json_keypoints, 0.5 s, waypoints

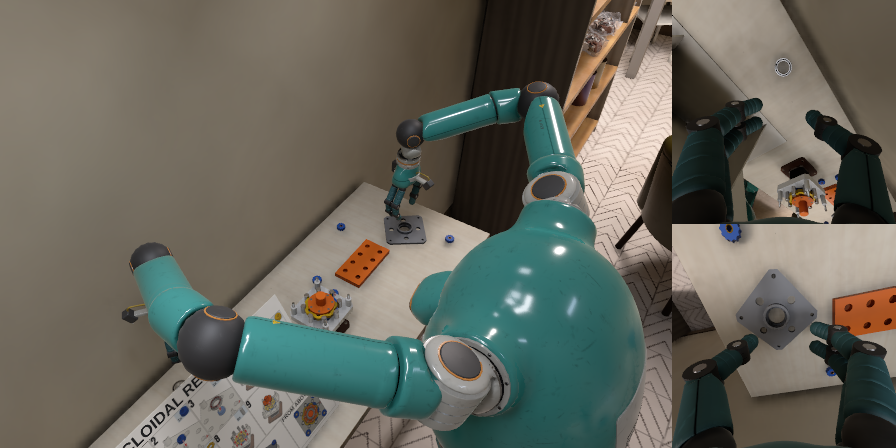R 422 -357 99, 0 1 -100, 14 99 1, 57, tips 0 -38 146, 12 37 147, -12 37 146. L 556 315 160, -1 1 -100, 77 -64 -1, 48, tips 0 33 145, 12 -31 147, -12 -32 146. Base. Camera -82 642 1082, 43 -59 -69, -82 -58 -2
{"right": {"points": [421.3, -358.8, 218.9, 416.2, -395.4, 98.3, 427.3, -319.0, 99.4], "thumb": [0.0, -37.7, 145.5], "index": [11.5, 36.5, 147.1], "middle": [-11.5, 36.8, 146.4]}, "left": {"points": [557.6, 314.3, 280.4, 582.1, 293.3, 159.9, 530.1, 336.8, 160.9], "thumb": [0.0, 33.1, 145.5], "index": [11.5, -31.4, 146.9], "middle": [-11.5, -32.1, 146.5]}, "base": [0.0, 0.0, 0.000]}

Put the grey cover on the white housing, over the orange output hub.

{"right": {"points": [421.9, -367.3, 197.6, 416.8, -405.0, 77.4, 428.4, -328.5, 77.8], "thumb": [0.0, -38.0, 145.6], "index": [11.5, 36.9, 147.1], "middle": [-11.5, 36.9, 147.2]}, "left": {"points": [575.6, 343.2, 181.9, 603.6, 326.3, 61.6, 545.3, 360.9, 62.2], "thumb": [0.0, 33.4, 145.5], "index": [11.5, -31.6, 146.9], "middle": [-11.5, -32.4, 146.5]}, "base": [-0.1, 0.2, 0.000]}
